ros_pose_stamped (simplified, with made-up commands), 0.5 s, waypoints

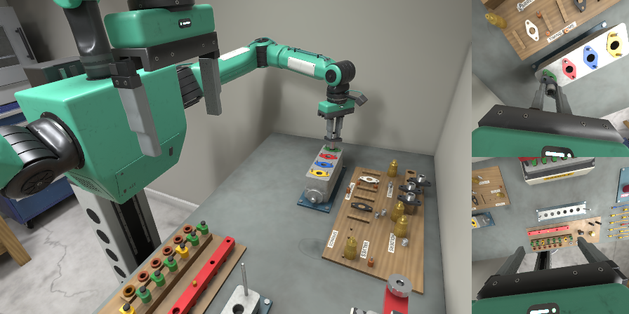R 465 -186 474, 0 0 -100, 0 -100 0, 110. L 523 475 167, 0 0 -100, -66 -75 0, 21. Base. Camera 674 -411 592, -47 73 -50, 87 49 -9
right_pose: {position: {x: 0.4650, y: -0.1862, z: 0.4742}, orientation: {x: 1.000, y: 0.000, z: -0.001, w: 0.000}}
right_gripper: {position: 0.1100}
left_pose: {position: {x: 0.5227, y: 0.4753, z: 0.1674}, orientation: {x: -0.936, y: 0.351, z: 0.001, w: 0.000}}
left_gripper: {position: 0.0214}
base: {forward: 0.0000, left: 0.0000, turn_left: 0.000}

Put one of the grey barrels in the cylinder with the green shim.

right_pose: {position: {x: 0.4643, y: -0.1868, z: 0.4744}, orientation: {x: 1.000, y: 0.000, z: -0.001, w: 0.000}}
left_pose: {position: {x: 0.5224, y: 0.4747, z: 0.1494}, orientation: {x: -0.936, y: 0.351, z: 0.001, w: 0.000}}
left_gripper: {position: 0.0126}
base: {forward: 0.0002, left: -0.0002, turn_left: 0.000}
